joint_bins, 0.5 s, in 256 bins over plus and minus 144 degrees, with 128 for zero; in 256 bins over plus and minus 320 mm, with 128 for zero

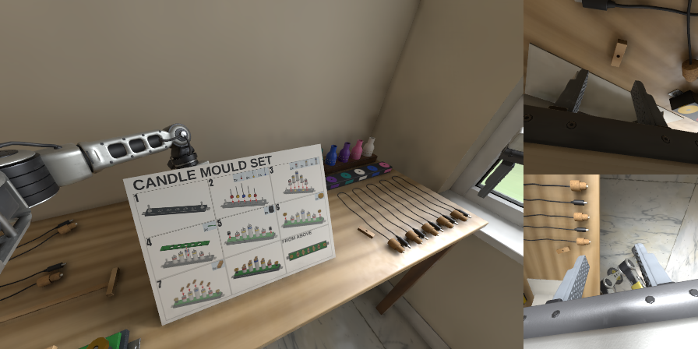R joints 117 52 -110 79 -74 94 60, 499 -340 1008, 0 0 -100, -57 -82 0, 62. L joints 78 58 -84 77 -73 89 77, 456 322 847, -20 -33 -92, 86 -51 0, 58. Torso joints 353. Base. Camera 124 27 1242, 78 25 -58, 30 -95 0

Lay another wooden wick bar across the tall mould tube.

128 128 128 128 128 128 128 144 127 127 128 127 128 127 127 135 128 128 128 128
